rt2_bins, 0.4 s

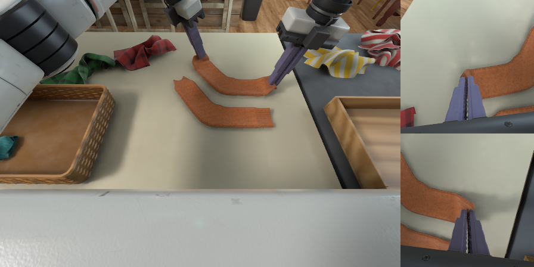R 509 -220 818, 0 16 -99, -1 -99 -16, 4. L 637 -1 820, 7 -34 -94, -83 -54 13, 4. Base. Head 0 60. Camera 137 0 1145, 50 0 -87, 0 -100 0

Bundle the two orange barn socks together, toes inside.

0 122 131 157 128 128 128 255 122 131 157 128 128 128 244 128 128 128 128 128
